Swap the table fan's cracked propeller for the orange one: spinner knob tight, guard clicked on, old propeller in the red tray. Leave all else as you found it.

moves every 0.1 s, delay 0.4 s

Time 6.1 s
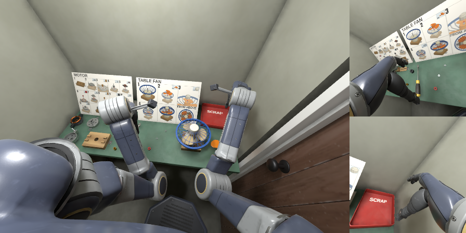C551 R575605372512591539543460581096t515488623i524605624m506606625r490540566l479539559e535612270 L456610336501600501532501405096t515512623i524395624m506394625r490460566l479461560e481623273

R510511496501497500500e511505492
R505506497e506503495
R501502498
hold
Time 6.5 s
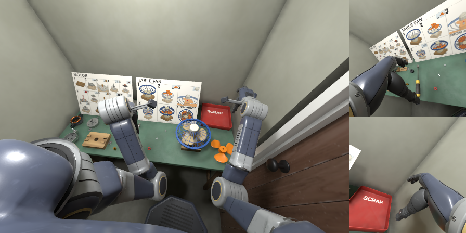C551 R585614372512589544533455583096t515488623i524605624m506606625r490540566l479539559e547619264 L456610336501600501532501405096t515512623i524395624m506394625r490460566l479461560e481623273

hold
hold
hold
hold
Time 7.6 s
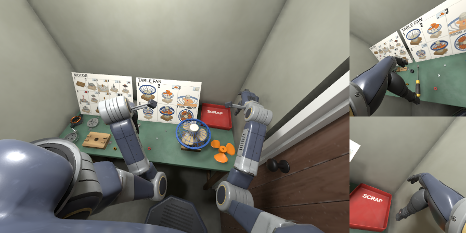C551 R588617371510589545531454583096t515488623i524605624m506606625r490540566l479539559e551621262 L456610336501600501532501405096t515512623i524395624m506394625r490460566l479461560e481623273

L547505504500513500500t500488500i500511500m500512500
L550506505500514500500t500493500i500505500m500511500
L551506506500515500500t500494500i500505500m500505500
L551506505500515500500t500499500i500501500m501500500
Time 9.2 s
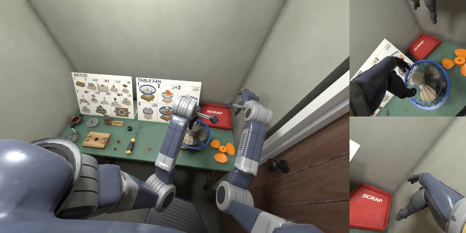C551 R587617371510589545531454583096t515488623i524605624m506606625r490540566l479539559e550621262 L525624345500600500457500410059t515490624i524416625m506416625r490460567l479461560e487621267

hold
hold
hold
hold
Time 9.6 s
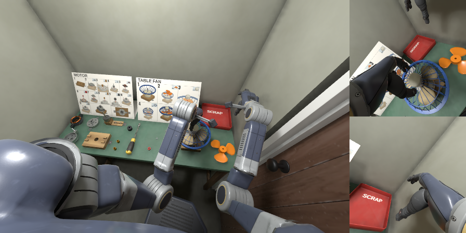C551 R587617371510589545531454583096t515488623i524605624m506606625r490540566l479539559e550621262 L527627345500600500451500413059t515490624i524416625m506416625r490460566l479461560e485622267

hold
hold
L499499498
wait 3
L499510500
L499519500
L499518500
L500513500
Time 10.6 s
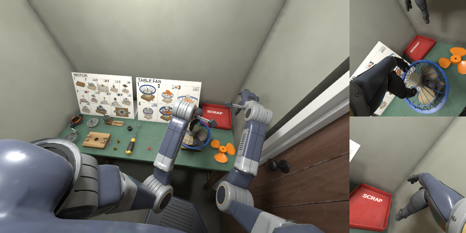C551 R587617371510589545531454583096t515488623i524605624m506606625r490540566l479539559e550621262 L527627345500600500451500413059t515490624i524416625m506416625r490460566l479461560e485622267

L500511499
L500509499500500500500
L499505499
hold
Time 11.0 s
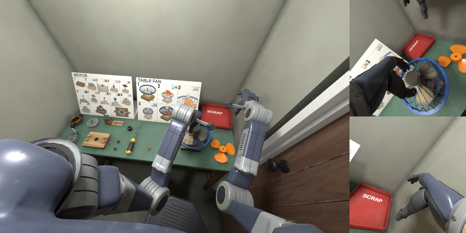C551 R587617371510589545531454583096t515488623i524605624m506606625r490540566l479539559e550621262 L527633345500600500451500413059t515490624i524416625m506416625r490460566l479461560e482624265

Lm500499501
hold
Lt500501500i500499500m501499501
hold
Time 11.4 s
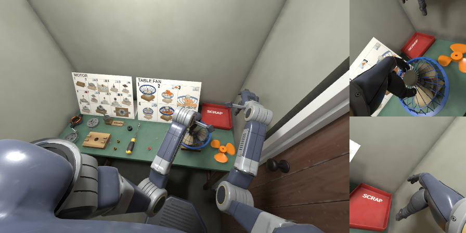C551 R588617371510589545531454583096t515488623i524605624m506606625r490540566l479539559e550621262 L527636345501600501451501413059t515490624i524416625m506416625r490460566l479461560e480625265

Lm501498501
hold
Lt500496500i500504500m500503501
L499503499t500495500i500505500m500504501
L499502499499499501500i500505500
L499501498t500495500i500505500m500505500
L499500498t500496500i500505500m500505500
L498500498499500500500t500496500i500505500
L498499498t500496500i500505500m500505500
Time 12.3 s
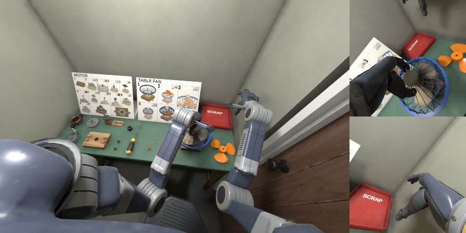C551 R588617371510589545531454583096t515488623i524605624m506606625r490540566l479539559e551621262 L527636346501600501451501413057t515490624i524418625m506417625r490460566l479461560e480625265

Lt500496500i500505500m500505500
Lt500496500i500501500m500505500
Lt500496500m500505500
Lt500501500m500506500
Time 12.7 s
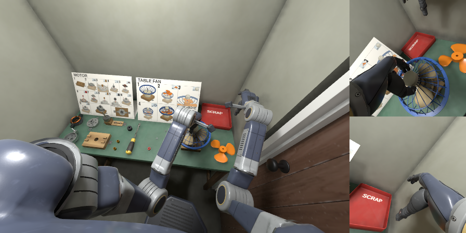C551 R587617371510589545531454583096t515488623i524605624m506606625r490540566l479539559e550621262 L527636345500600501452501412048t515485624i524422626m507420625r490460566l479461560e480624264

hold
Lm500506500
Lm500507499
hold
Lm500504499
Lt501483497i499509499m499509497r500500499l500500499
Lt502467491i498517497m499517494r500500497l500500497
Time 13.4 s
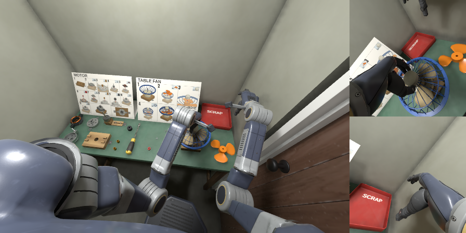C551 R587617371510589545531454583096t515488623i524605624m506606625r490540566l479539559e550621262 L527635345500600501452501412044t515483625i524424626m507425626r490460566l479461560e480624265

Lt504457483i498523494m499523491
Lt504459484r500500497l501500497
Lt505459483i497524493m499524491r500500497l501499498
Ll501499498
L496499497r500500497l500500498
L493498496
L493495496t504460484i497525493r500499497l500500498
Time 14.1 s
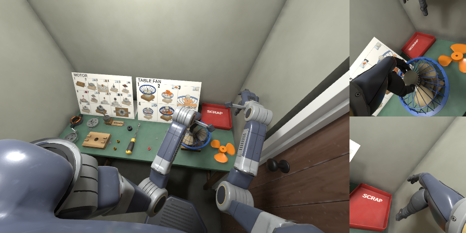C551 R587617371510589545531454583096t515488623i524605624m506606625r490540566l479539559e550621262 L527635345500600500452501412038t515479624i525425626m506426625r490460563l479461557e480624265

L494492497
L495489497e510496502
L497487497r500499498l500499498
L501484499
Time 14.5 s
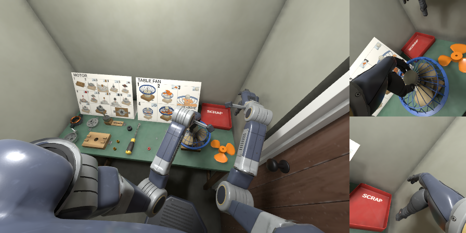C551 R587617371510589545531454583096t515488623i524605624m506606625r490540566l479539559e550621261 L526635344501600501452501412037t515477624i524424626m506426626r490460560l479460554e479625264

L504483501
L504482502r499499499l500499499
L503482502
L502488500
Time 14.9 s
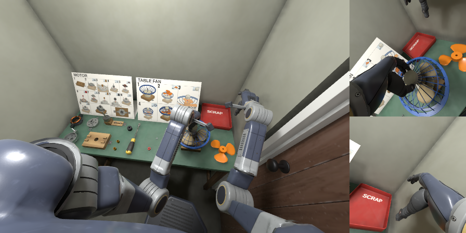C551 R587617370510589545531454583096t515488623i524605624m506606625r490540566l479539559e551621262 L525632344500600500452500412037t515478624i524425626m505427626r490459558l479459553e482624264

L500495499
hold
hold
hold
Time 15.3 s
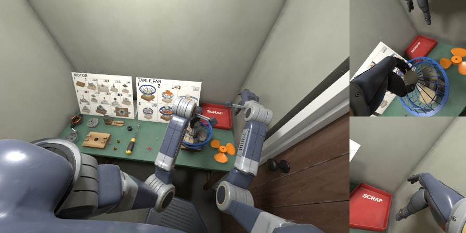C551 R587617371510589545531454583096t515488623i524605624m506606625r490540566l479539559e550621262 L526624345500600500452500412037t515478624i524425626m505427626r490458556l478458551e487621268

hold
hold
R489500495498503501500t500508501i500489501m500492500 L487492501501498500500
R479501491495507503500t500512501i500485501m500488500 L473486503502497500500
R469501488492511504500t500512501i500487500m500488500 L461484504503494499500
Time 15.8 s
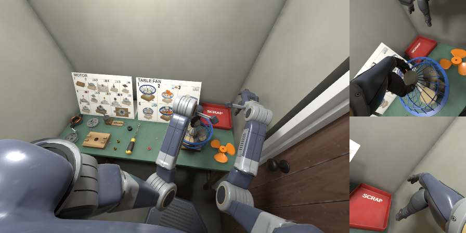C551 R587617371510589545531454583096t515488623i524605624m506606625r490540566l479539559e550621262 L527623345500600500452500412037t515478624i524425626m505427626r490458556l478458551e488620268

R464502486491513505500t500512500i500489500m500488500 L452485506505492499500
R461502485490513506500t500513500i500488500m500488500 L447488507507489499500
R461502485490514506500t500513500i500487500m500488500 L447492507508487499500e484507494
R460502484490514505500t500512500i500495500m500488500 L448494507508486499500
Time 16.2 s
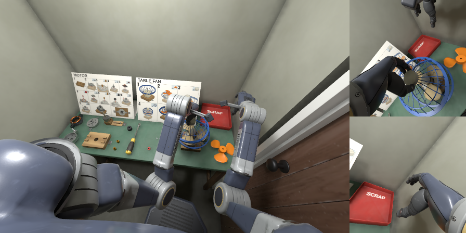C551 R582618368510591540539459583083t515497624i524593626m506597625r490540566l479539559e548621261 L519619346500600502455502411037t515478624i524425626m505427626r490458556l478458551e487621269

R459503483490514505500t500504500i500496500m500495500 L447495506508486500500
R456504482490514506500t500503500m500495500 L446495506508486500500
R453504481490514506500t500502500i500497500 L447494507509486499500
R454505481490514506500t501516498i499491499m500491498r500501498l500501498 L448495507509486499500
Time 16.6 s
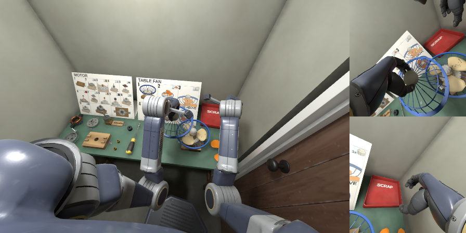C551 R565620361509597524558475577054t515512624i524579625m506583625r490540566l479539559e541619262 L497615350501599513472513405037t515478624i524425626m505427626r490458556l478458551e482624268

R456507482491514505500t500504500i500497500m500497500r500501500l500501500 L448495506508486499500
R464511485493515504500t500498500i500502500m500501500l500500501 L448495506508486500500
R473515488496517502500r500500501 L448495507509487500500
R482519491498517501500m500503500 L448495507509487499500e496501498
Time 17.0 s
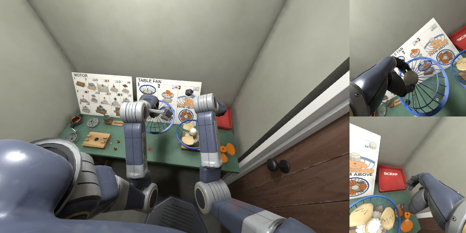C551 R546622353504600509575491565044t515517624i524576625m506576625r490540566l479539559e532615264 L473613354498597525493525404037t515478624i524425626m505427626r490458556l478458551e473627265

R487520493500516501500 L448495507509486499500
R492516494500513501500 L450494507509486500500
R494511496500509500500 L449495506508486500500
R497506498500505500500 L450495506508486499500
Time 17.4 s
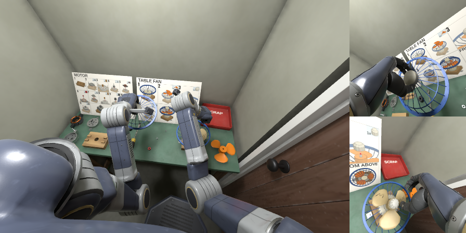C551 R531627347501600500589499545042t515518624i524576625m506575625r490541566l478539560e524611265 L449611358493593537513537408037t515478624i524425626m505427626r490458556l478458551e466628262

L454495506508487499500
L464496504506490500500
L476496503504493500500
L489497501
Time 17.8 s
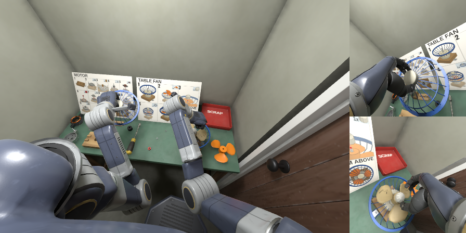C551 R527634345501600500596499529044t515517624i524576625m506576625r490541566l478539560e522609265 L426609362486588545532547418037t515478624i524425626m505427626r490458556l478458551e467628265

R501499498 L498498499501499501500
hold
hold
hold
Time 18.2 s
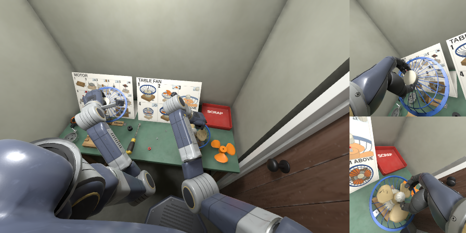C551 R527634345500600500596500528044t515517624i524576625m506576625r490541566l478539560e522609266 L411608364480585550543553427037t515478624i524425626m505427626r490458556l478458551e470627271

hold
R501500499 L502499499
Lt503459483i496525492r500499500
R502500499 L502499498
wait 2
